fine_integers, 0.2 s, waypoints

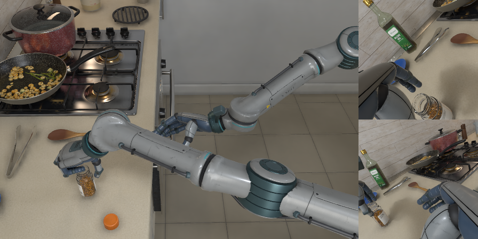R 657 202 119, 24 83 -51, 96 -28 0, 80, tips 15 0 122, 21 95 121, 4 95 122, -12 95 120, -28 95 102. L 787 395 97, 4 1 -100, -90 -42 -4, 65, tips 15 -7 122, 24 -87 123, 6 -88 123, -8 -30 74, -18 -32 67. Camera 255 702 810, 42 -59 -69, -81 -59 1
65746,20247,11877,-18409,-13855,-10547,8015,1482,-29,12181,2108,9450,12131,399,9522,12250,-1234,9509,11967,-2794,9474,10198,78654,39473,9672,-26254,16673,-436,6496,1533,-738,12232,2381,-8712,12290,618,-8756,12327,-817,-3010,7426,-1794,-3158,6673

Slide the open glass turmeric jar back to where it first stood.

65739,20250,11879,-18409,-13856,-10548,8066,1511,-65,12220,2119,9523,12126,403,9526,12246,-1231,9528,11964,-2827,9435,10221,78715,39482,10976,-26027,16527,-880,6532,1538,-729,12230,2376,-8723,12287,611,-8867,12322,-917,-3110,7726,-1804,-3198,6808
